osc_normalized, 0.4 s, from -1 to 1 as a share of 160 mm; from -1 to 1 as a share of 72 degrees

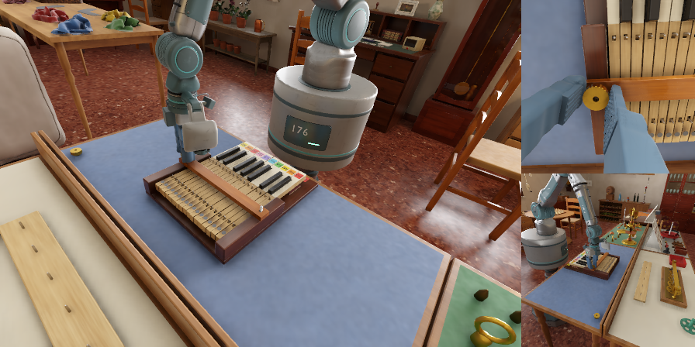R 454 -243 801, 0 0 -100, 62 79 0, 27. Base. Camera 920 119 1196, -76 -25 -60, -39 92 10

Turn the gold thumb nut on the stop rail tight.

[0.029, -0.067, -0.001, 0.001, 0.001, -0.714, 1.00, 0.000, 0.000, 0.000]
